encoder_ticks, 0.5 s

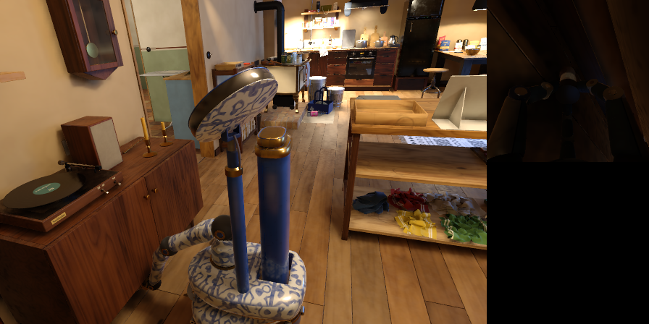R joints 1 112 0 47 1 -52 60, 749 -8 46, 96 -2 -28, 12 -87 47, 33, tips 0 -24 146, 20 12 145, -23 12 147. Torso joints 7. Base. Camera -333 922 1332, 27 -87 -42, -96 -27 -6
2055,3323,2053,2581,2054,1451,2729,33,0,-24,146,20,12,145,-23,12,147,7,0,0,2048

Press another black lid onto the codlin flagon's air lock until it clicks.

2055,3336,2054,2552,2054,1468,2728,18,0,-8,139,1,1,135,-3,2,137,7,0,0,2048
